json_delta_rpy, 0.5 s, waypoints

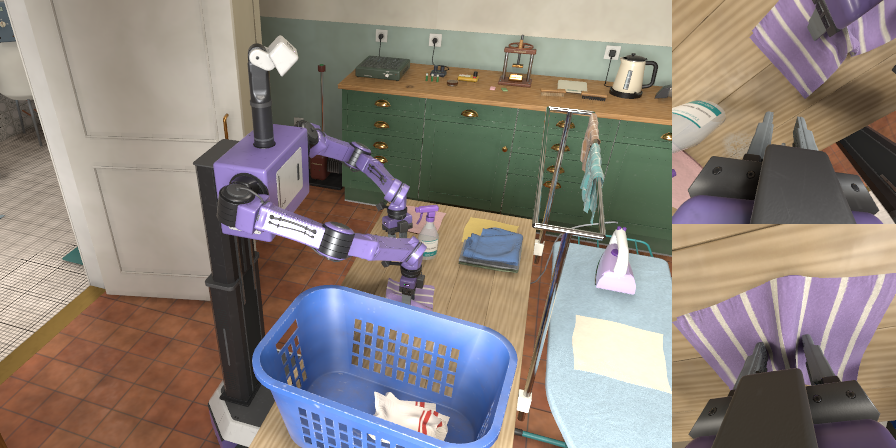R 525 22 816, 0 0 -100, -2 -100 0, 52. L 447 179 918, 9 -10 -99, -72 -69 0, 31. Base. Camera 761 -1435 2032, -27 80 -53, 95 31 -1

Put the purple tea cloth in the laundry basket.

{"right": {"position": {"x": 0.1, "y": -2.4, "z": -0.3}, "grip": 0.35}, "left": {"position": {"x": 0.0, "y": -0.2, "z": 0.2}}}
